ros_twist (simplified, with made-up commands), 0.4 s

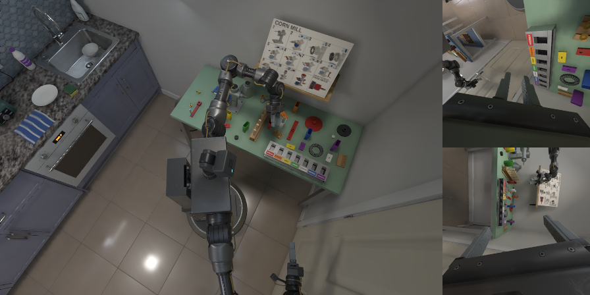R 401 -343 296, 19 95 -24, -15 27 95, 110. L 427 331 277, 0 -71 -71, 82 41 -41, 25. Base. Camera 123 -297 1489, -2 38 -92, 100 -6 -5

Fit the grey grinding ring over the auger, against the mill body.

right_twist: {linear: {x: 0.000, y: 0.000, z: 0.000}, angular: {x: 0.00, y: 0.00, z: 0.00}}
right_gripper: {position: 0.110}
left_twist: {linear: {x: 0.201, y: -0.072, z: -0.118}, angular: {x: 0.19, y: -0.06, z: 0.06}}
left_gripper: {position: 0.034}
cmd_vel: {linear: {x: 0.000, y: 0.000}, angular: {z: 0.000}}
